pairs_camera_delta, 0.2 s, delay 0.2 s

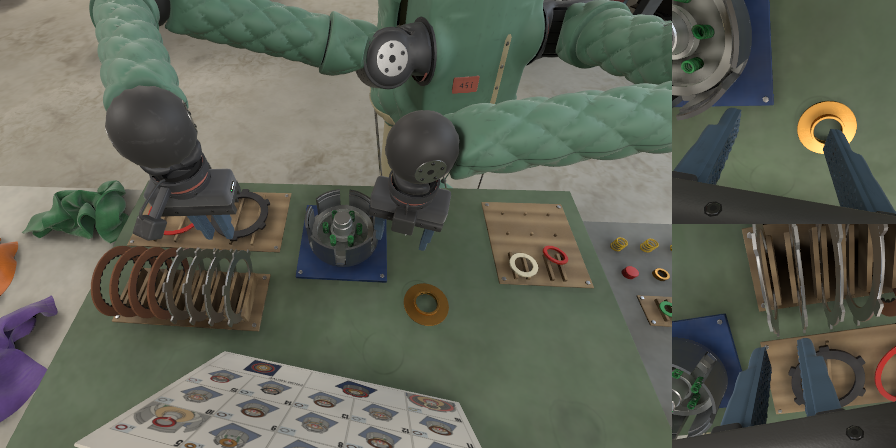R -192 11 536, 5 56 83, -100 3 4, 22. L 115 23 577, 5 56 83, 95 24 -22, 66. Camera 629, -5 -57 -82

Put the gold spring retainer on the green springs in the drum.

R: position x=+9 y=+48 z=-6 rotation rx=-0.2 ry=+2.6 rz=+3.5 | L: position x=+48 y=+79 z=+12 rotation rx=-0.5 ry=-1.5 rz=-2.3
